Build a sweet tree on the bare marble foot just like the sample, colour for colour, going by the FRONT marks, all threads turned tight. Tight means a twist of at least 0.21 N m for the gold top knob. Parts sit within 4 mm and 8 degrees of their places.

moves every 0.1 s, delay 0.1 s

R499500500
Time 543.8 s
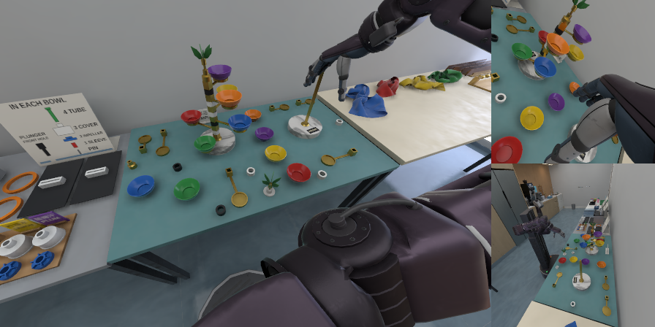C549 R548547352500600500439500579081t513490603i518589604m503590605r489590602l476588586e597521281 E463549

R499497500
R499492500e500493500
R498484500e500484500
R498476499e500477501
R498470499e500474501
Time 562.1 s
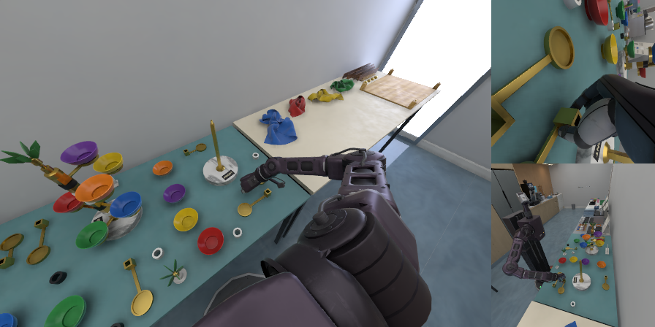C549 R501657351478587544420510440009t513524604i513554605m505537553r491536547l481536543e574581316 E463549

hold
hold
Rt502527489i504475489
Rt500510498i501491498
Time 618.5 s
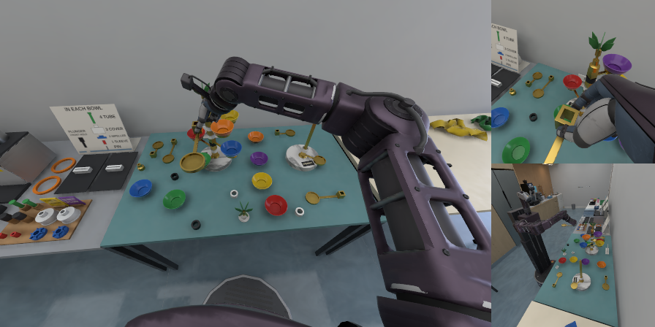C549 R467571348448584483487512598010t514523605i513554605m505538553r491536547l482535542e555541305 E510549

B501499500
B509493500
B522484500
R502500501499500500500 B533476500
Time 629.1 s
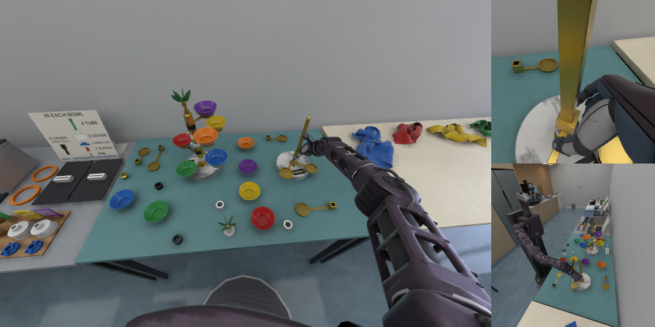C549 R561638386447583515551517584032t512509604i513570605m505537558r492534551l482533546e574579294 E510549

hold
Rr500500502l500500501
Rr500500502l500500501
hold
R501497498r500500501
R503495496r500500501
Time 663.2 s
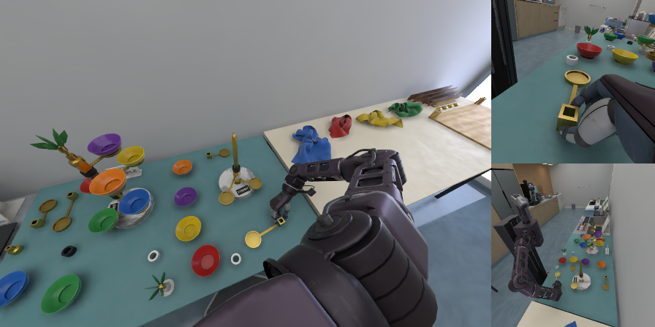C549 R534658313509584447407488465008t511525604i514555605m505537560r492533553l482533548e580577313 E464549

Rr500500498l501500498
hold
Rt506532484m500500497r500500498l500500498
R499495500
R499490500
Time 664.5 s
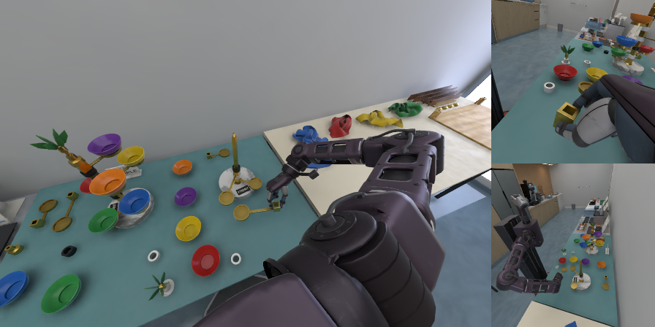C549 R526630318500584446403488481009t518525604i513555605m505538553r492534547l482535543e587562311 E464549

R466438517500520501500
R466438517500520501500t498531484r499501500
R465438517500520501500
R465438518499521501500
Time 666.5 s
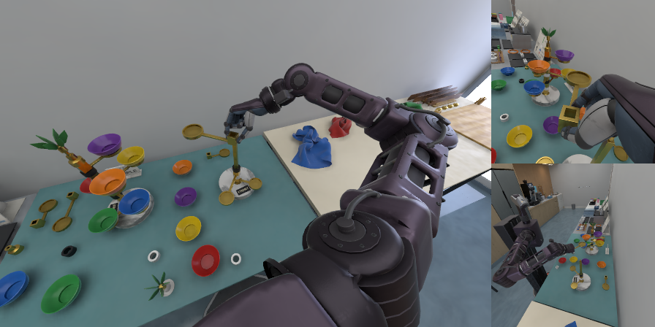C549 R492571335466584458412488546009t509525603i513555605m505538553r491535547l482535542e585555314 E464549

hold
hold
Rt507532485i506466481 B500501497
B500505488
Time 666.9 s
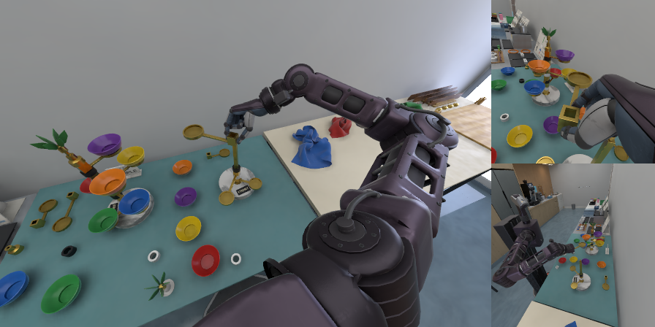C549 R492571335466584458412488546009t510525604i513555605m505538553r491535547l482535542e585555314 E464549

B500511474
B500517458
B501523445
B501527434
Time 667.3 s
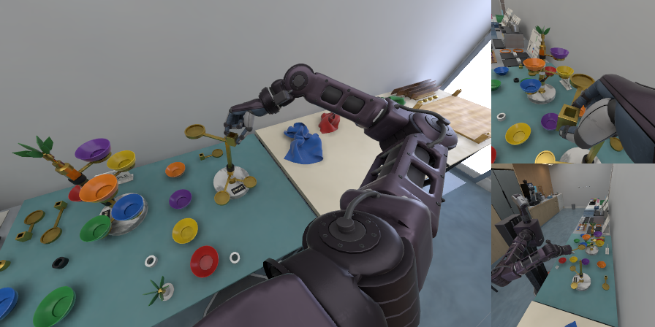C550 R492572335466584458412488546009t512525604i513555605m505538553r491535547l482535542e583555316 E464549

B502530428
B502531423
B502531424
B502530426
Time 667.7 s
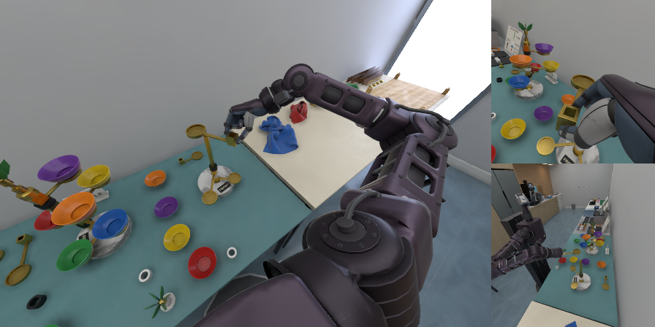C549 R492571335466584458412488546009t512525604i513555605m505538553r491535547l482535542e585555314 E464549

Rt506532484 B501527433
B501523443
B501518455
Rt502532485 B501513469
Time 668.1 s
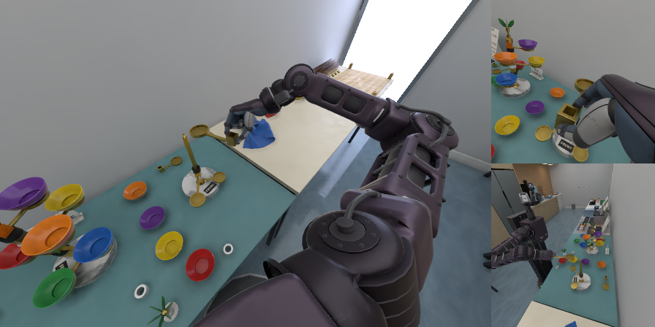C549 R492571335466584458412488546009t516525604i513555605m505538553r491535547l482535542e584555316 E464549

B500506485
Rt498531485
hold
hold
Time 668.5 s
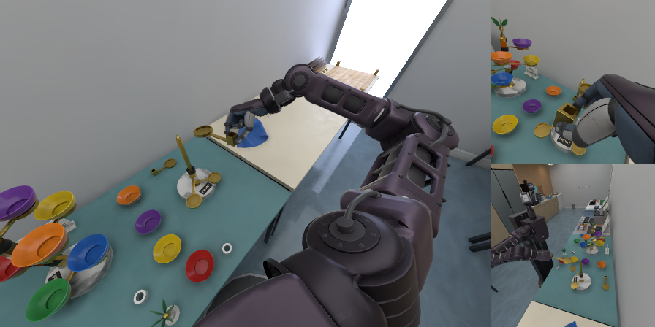C549 R493572335466584458412488546008t518525604i512555605m505538553r491535547l482535542e585554313 E464549

Rt497531486
hold
hold
hold
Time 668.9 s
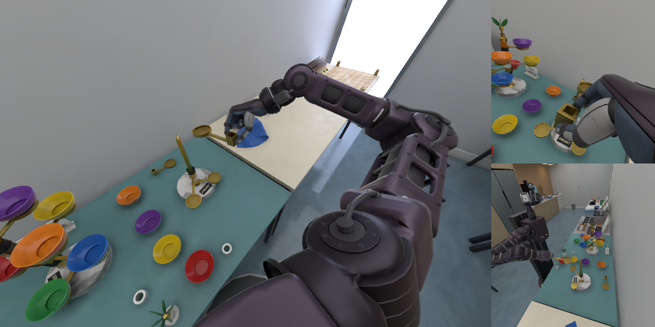C549 R492571335466584458412488546009t517525604i513555605m505538553r491535547l482535542e585555314 E464549

R493500503500504500500
R485501506500508500500t498531485
R473502513500516500500
R462503519501522500500
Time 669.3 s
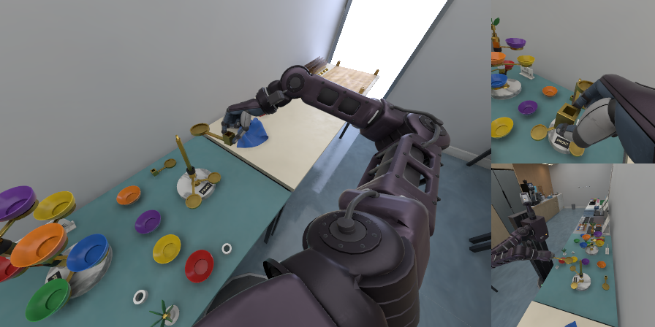C549 R489572337464584460415488552009t515525604i513555605m505538553r491535547l482535542e583556315 E464549

R450504525501529500500
R442505528501533501500t500531485i507465480
R438506530501536501500
R440506529501535501500
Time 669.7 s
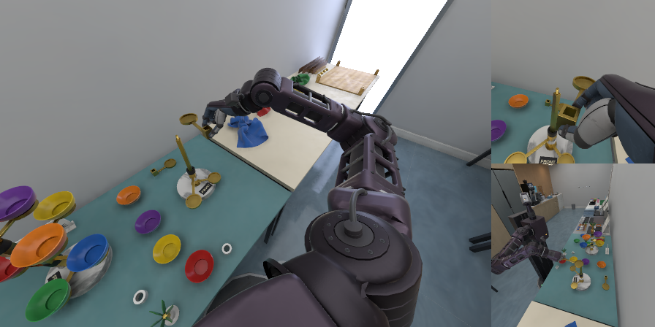C549 R468574348451584478443489582009t512525604i513555605m505538553r491535547l482535542e565565327 E464549

R447507524501531501500e437514521
R457507518501525501500e450503515
R472507510502516501500e468498508
R484506505502509500500e483497504
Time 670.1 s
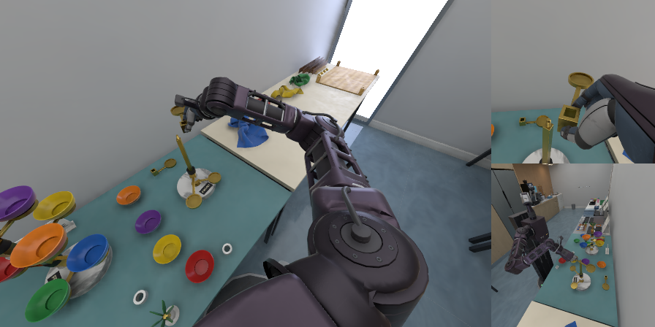C549 R452577356446584493471489595009t510525604i513555605m505538553r491535547l482535542e548568332 E464549

R494504501501504500500e493499501
Rt506531486e498498501
hold
hold
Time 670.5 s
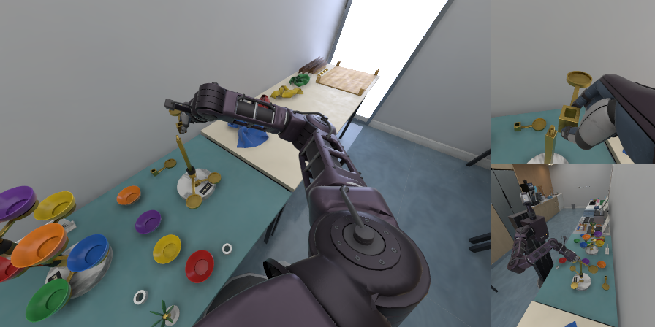C549 R450579357446584497476488596009t509525603i513555605m505538553r491535547l482535542e543568334 E464549

hold
Rt507531485
hold
R500498498
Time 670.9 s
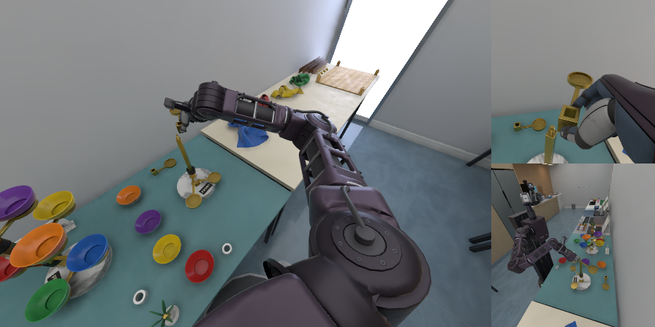C549 R450579357446584497476488596009t510525604i513555605m505538553r491535547l482535542e543567334 E464549

hold
hold
R497499497502500501500
R494501496e499499500
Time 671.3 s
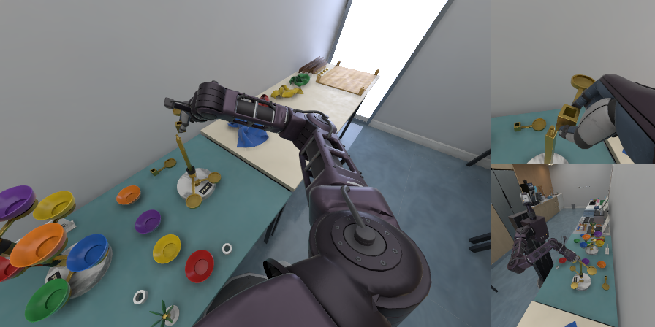C549 R450578357446584497476488596009t512525604i513555605m505538553r491535547l482535542e543567334 E464549

R490504494503501502500e496497501
R487505493503501503500e495499501
R489508493503500503500
R493508496
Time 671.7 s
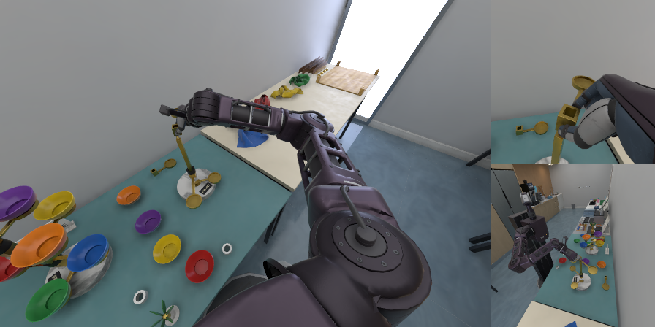C549 R446581356444583500477485596009t513525604i513555605m505538553r491535547l482535542e542567334 E464549

R498508498
R500506498
R500503498
hold
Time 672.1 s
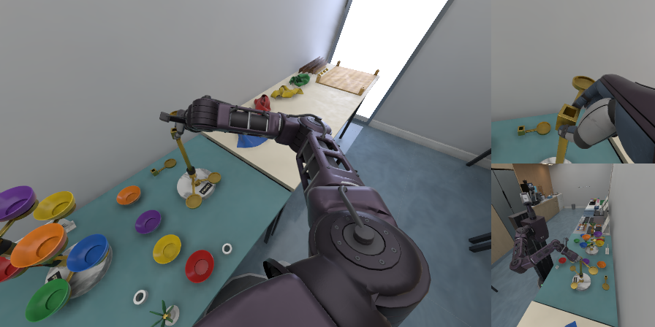C549 R445584355443582500477484596009t513525604i513555605m505538553r491535547l482535542e541569334 E464549

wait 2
R500500499
R500502499
R500504499
R500505498
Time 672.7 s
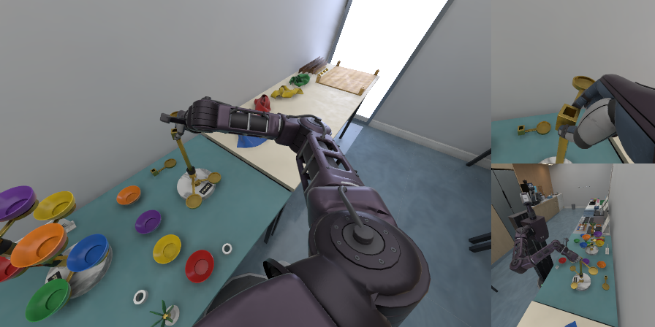C549 R445584355443582500477484596009t513525604i513555605m505538553r491535547l482535542e541570333 E464549

R500506498
R500505498
R500505498
R500503499
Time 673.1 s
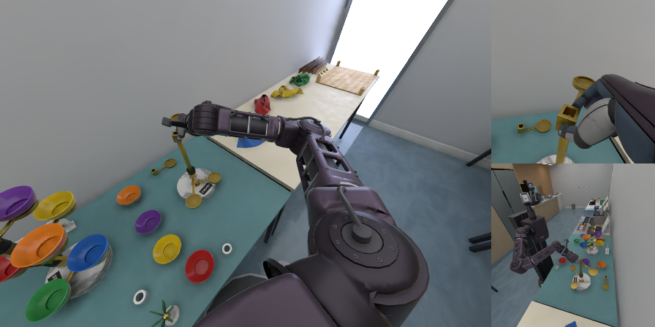C549 R445587355443582500477484596009t513525604i513555605m505538553r491535547l482535542e541571333 E464549

R499502498501500500500
hold
R500499498
hold
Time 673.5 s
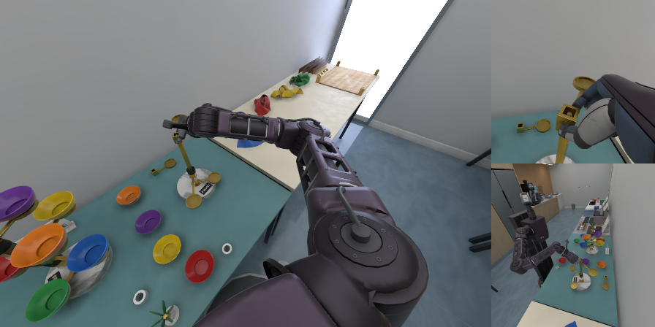C549 R445588355443582500477484596009t513525604i513555605m505538553r491535547l482535542e541572333 E464549

R500500498
R499504498
R499510498
R499521498
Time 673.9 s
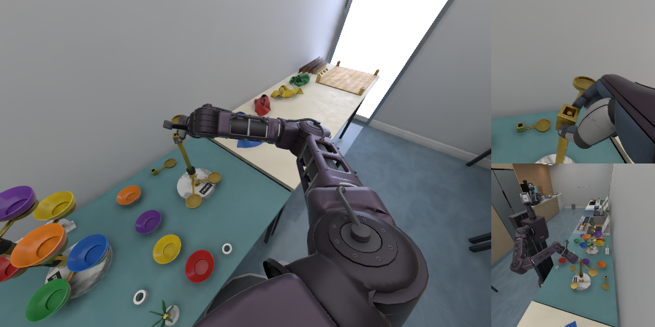C549 R445589355443582500477484596009t513525604i513555605m505538553r491535547l482535542e542573333 E464549

R499532498
R499541498e504519493
R499545498e503518493
R500546498
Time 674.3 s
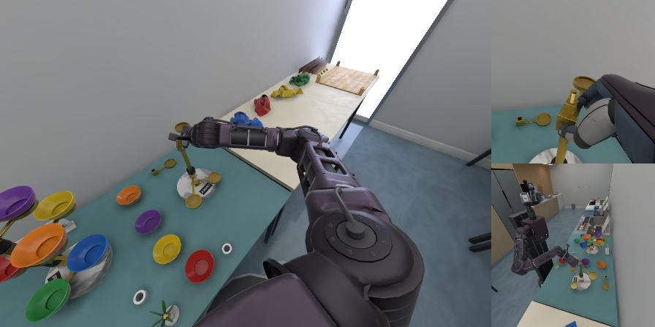C549 R444599355443582500477484596009t513525604i513555605m505538553r491535547l482535542e542577331 E464549

R500546498
R499543498
R499538498
R499529498
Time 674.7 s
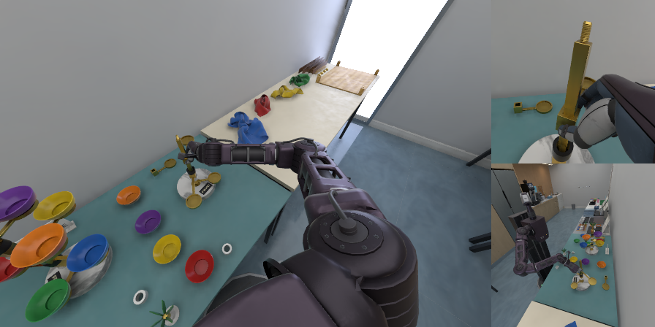C549 R445616355443582500477484596009t513525604i513555605m505538553r491535547l482535542e543585328 E464549

R500520498
R500511498
R499506498
hold
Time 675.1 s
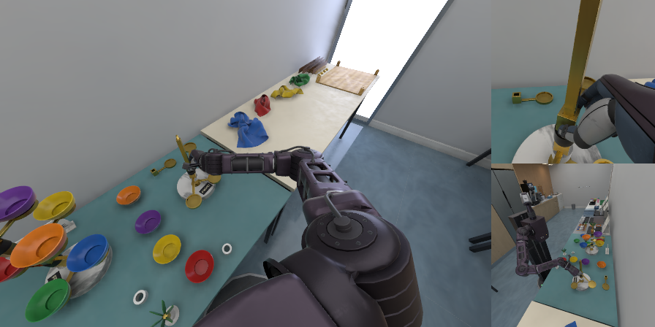C550 R445626355443582500477484596009t513525604i513555605m505538553r491535547l482535542e542589325 E464549

Rt502531486
hold
hold
R499500498500500500500t502523491i505474488
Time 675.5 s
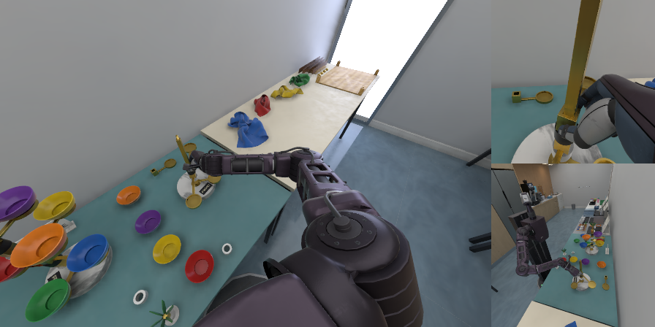C549 R444626355443582501477483596009t513525604i513555605m505538553r491535547l482535542e542590325 E464549

Rt500507498i501492498
Rt500499500i500501500
Rt500497500i500503500
Rt500493500i500504500
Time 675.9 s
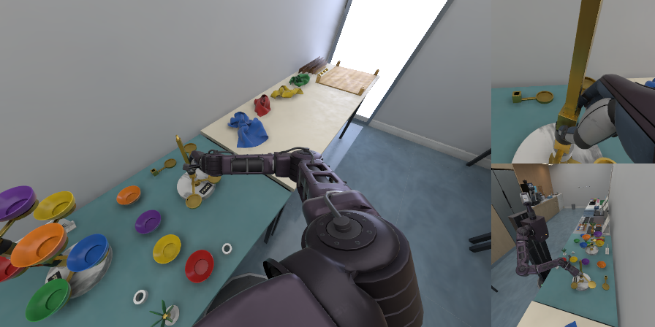C549 R444626355443582500477484596012t513524604i512558606m505538553r491535547l482535542e542590325 E464549

Rt500484500i501513499m500499504r500498502l500499501
R500499500t500488501i501512500m500498506r500499505l500498504
Ri500506500m500499507l500499503
Rm500500505r500500503l501499505
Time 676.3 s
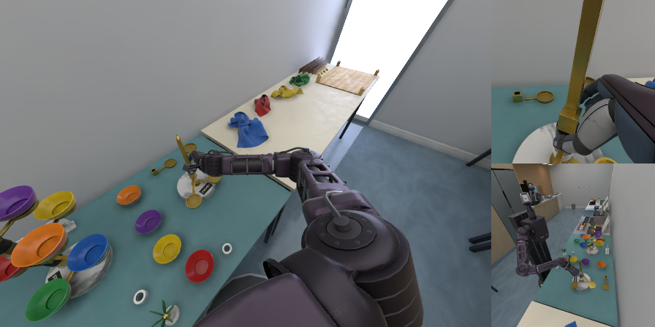C549 R444626355443582500477483596031t512510605i513570605m505536559r491534551l482533546e542590325 E464549

Ri500498500m500501503r500500502
Rm500500502l501500503
R500499499r500500502
Rl500500501
Rr500500502
R501499499
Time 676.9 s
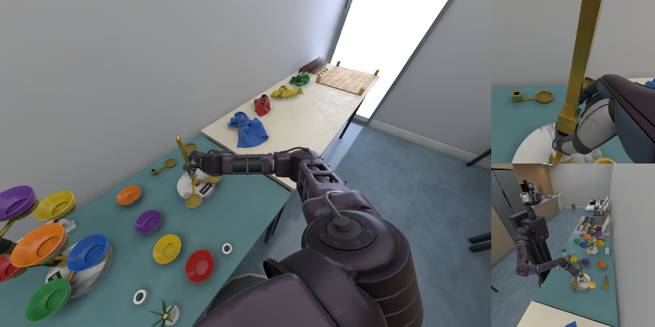C549 R444626355443582501477483596030t513510605i513569605m505536562r491534555l482533550e542590325 E464549

R503496500
R508493502
R514487504e514487504
R520484504499499500500
R526483499499497499500
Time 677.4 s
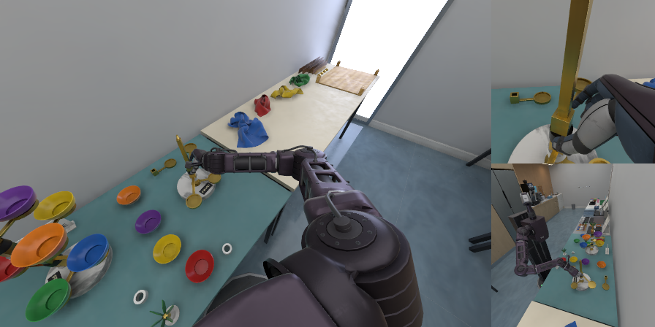C549 R447624356443582501477483596030t513510605i513569605m505536562r491534555l482533550e545588326 E464549

R530486490498493499500
R532492476498488499500
R532500463497482498500
R532508450496478497500
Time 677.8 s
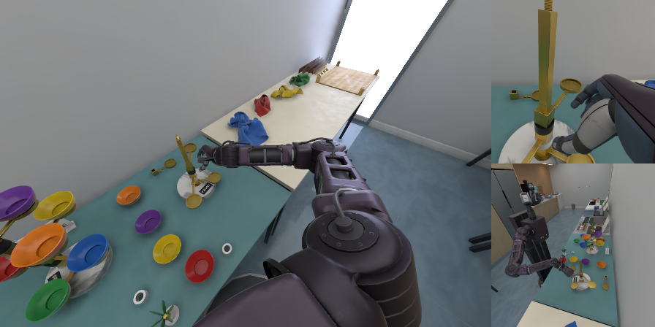C549 R458619353444583495470485594030t513510605i513569605m505536562r491534555l482533550e557581326 E464549

R531512442496475497500
R531515438496473497500
R531516437496472497500e528479489
R531516437496472496500e523479491
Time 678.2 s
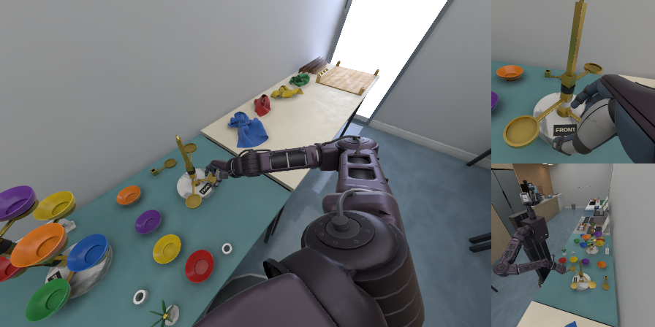C549 R470623333451584476443491582030t513510605i513569605m505536562r491534555l482533550e570575321 E464549

R530516438497473496500e517483492
R527520442497475496500
R524524447498478496500
R519528458498482497500
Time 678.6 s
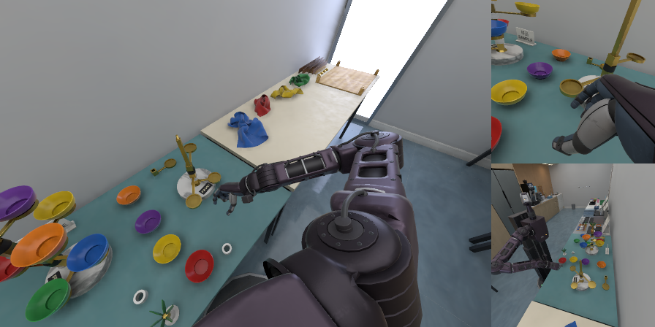C549 R483630308469585457417497556030t513510605i513568605m505536562r491534555l482533550e578569318 E464549

R514530469499487498500
R507527483499492499500
R502521492
R500512497
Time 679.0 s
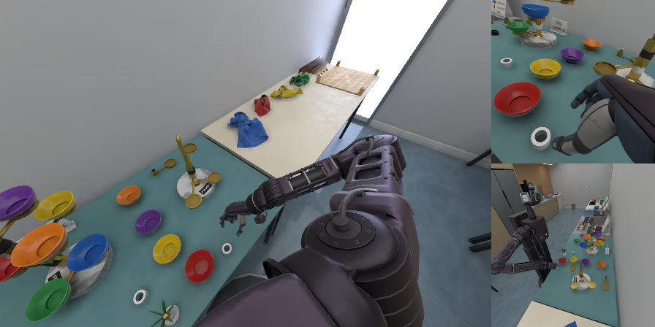C549 R488639298477585452410500543030t513510605i513568605m505536562r491534555l482533550e577571318 E464549

hold
R499501499
hold
hold
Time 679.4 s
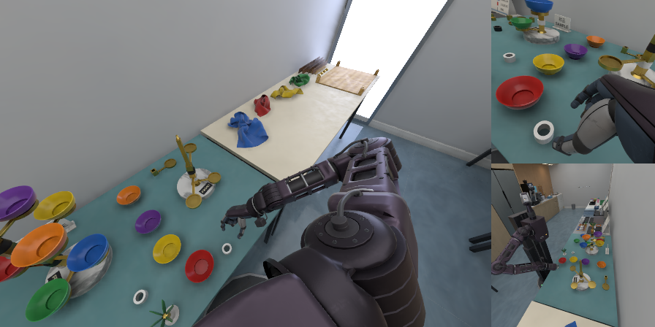C549 R488642298478585452409500542030t513510605i513568605m505536562r491534555l482533550e576573318 E464549

hold
hold
R499500500
hold
hold
R499500500
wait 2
Ri500502500m500500501
Rt500495501i501507501m499502512
Rt500487500i504514500m498514531
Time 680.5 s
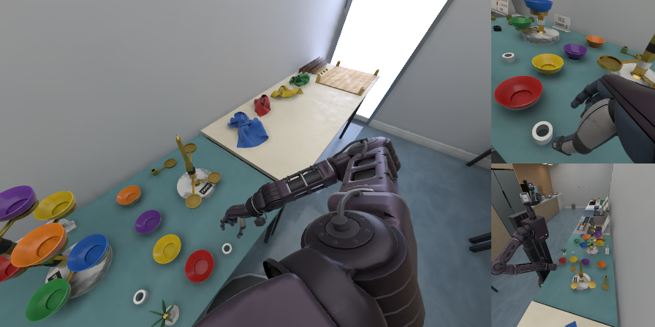C549 R488643298478585452409500542031t513509605i513570605m505536563r491534555l482533550e576573318 E464549

Rt500483499i505514500m499534539
Rt500486498i505513498m501546528
Rt500492498i504507498
Ri502503499m501522501
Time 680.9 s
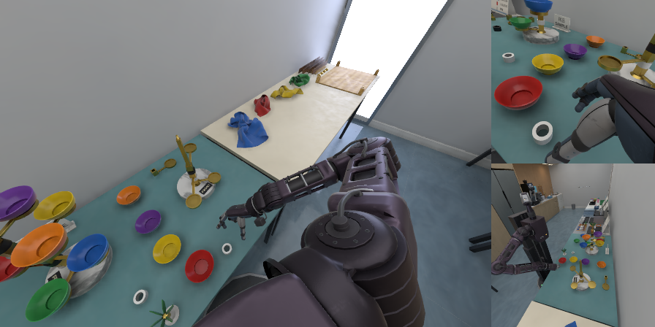C549 R488643298478585452409500542077t512492604i518587605m505575606r491534555l482533550e576573318 E464549

hold
hold
Rm500502500
hold
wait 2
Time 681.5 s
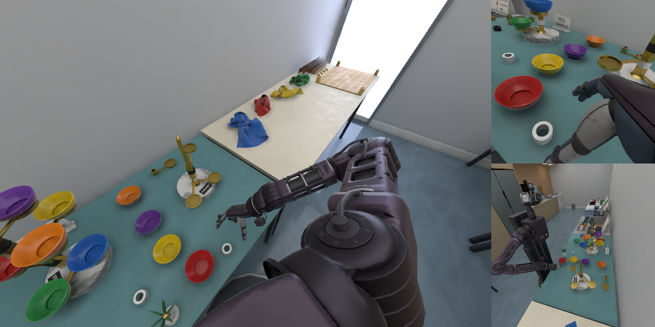C549 R488643298478585452409500542081t512490603i520589604m505590605r491534555l482533550e576573318 E464549

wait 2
R499503498t500511501i500491501m500493500
R498506496t500516501i500485501m500488500
R496511492t500515501i500486501m500488500
R495515490t500511500i500489500m500488500
R494518488t500506500i500496500m500490500
